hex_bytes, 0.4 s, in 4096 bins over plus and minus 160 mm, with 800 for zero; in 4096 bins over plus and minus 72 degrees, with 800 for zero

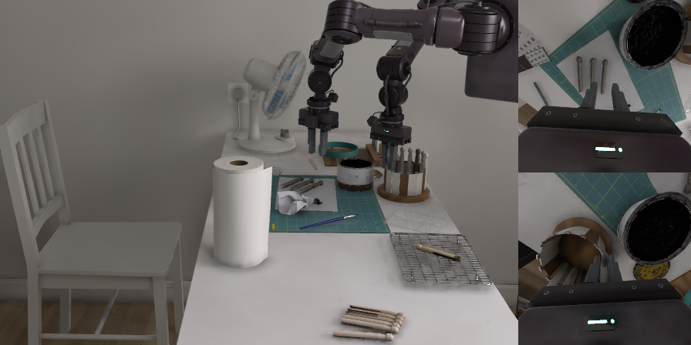R 383 608 1976, 0 100 -1, -74 0 68, 12. L 174 569 1990, 0 100 0, 78 0 -63, 26. Base. Camera 687, 0 31 95, 100 0 0

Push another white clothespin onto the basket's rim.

8037FC91D800800800FFF800800800800800800C27800800800
